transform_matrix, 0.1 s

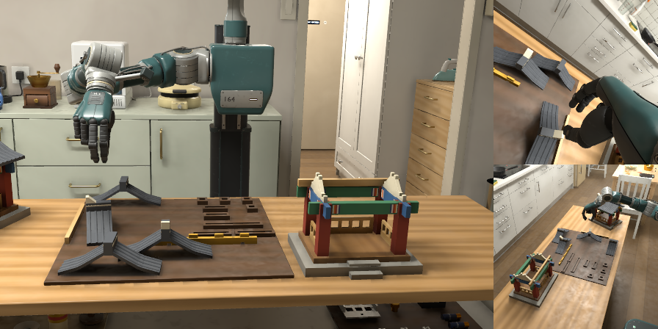R 639 -339 191, -1 -1 -100, 100 -6 -1, 30, tips 15 24 125, 23 69 125, 6 70 126, -9 40 66, -21 39 60. Base. Camera 1835 -148 480, -96 10 -25, 10 99 3
matrix: 0.062 0.998 -0.011 0.639 0.998 -0.062 -0.012 -0.339 -0.013 -0.010 -1.000 0.191; gripper: 0.030; thumb: 0.015 0.024 0.125; index: 0.023 0.069 0.125; middle: 0.006 0.070 0.126; ring: -0.009 0.040 0.066; little: -0.021 0.039 0.060
base: 0.000 0.000 0.000

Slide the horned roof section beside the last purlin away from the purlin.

matrix: -0.087 0.996 -0.010 0.627 0.996 0.086 -0.013 -0.350 -0.012 -0.011 -1.000 0.158; middle: 0.006 0.070 0.125; ring: -0.010 0.040 0.066; little: -0.021 0.039 0.059
